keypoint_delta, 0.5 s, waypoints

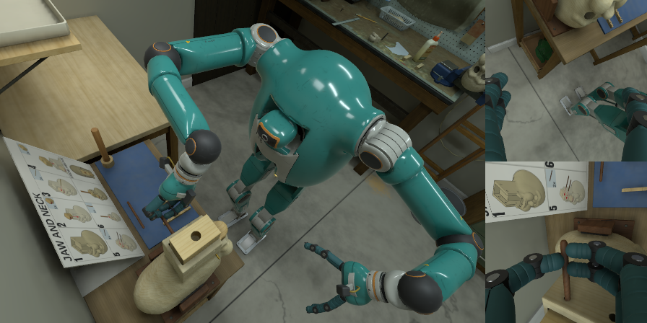R -84 619 250, -37 88 -29, 67 47 58, 1, tips 0 -11 130, 12 8 131, -12 8 131. L 311 654 129, -55 80 24, -8 -33 94, 126, tips 0 75 145, 12 -74 147, -12 -74 147. Base. Camera 1620, 16 80 57, 98 -20 0

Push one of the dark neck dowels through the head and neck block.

R508501491503501503497497498t500508494i500494497m500494497 L500500500 B500500500
